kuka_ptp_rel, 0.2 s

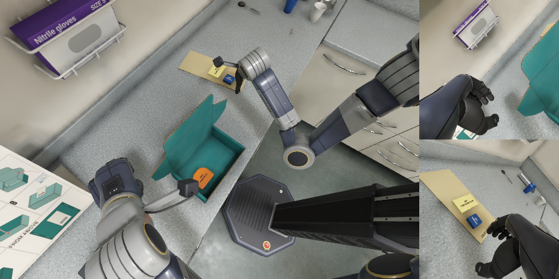R joints -46 35 56 103 -62 -96 45, 451 -290 111, -1 1 -100, 25 -97 -1, 62, tips 15 9 124, 21 85 125, 4 86 125, -13 87 121, -28 89 109. L joints 46 57 -44 97 57 -84 -6, 560 212 254, 15 -9 -98, -85 49 -17, 27, tips 15 -26 124, 21 -68 125, 4 -68 125, -13 -69 122, -27 -71 109. Torso joints 669. Base. Camera 387 232 694, 11 -39 -91, -91 -40 6

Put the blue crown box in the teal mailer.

R: PTP_REL {A1 9.74, A2 5.94, A3 -0.78, A4 -10.15, A5 -3.90, A6 3.46, A7 4.69}
R: GRIP(62.8)
R: SET_ring({ring_x 0.0, ring_y -1.1, ring_z 0.0})
L: PTP_REL {A1 0.02, A2 -0.01, A3 0.00, A4 0.11, A5 -0.01, A6 -0.04, A7 0.05}
L: GRIP(27.0)
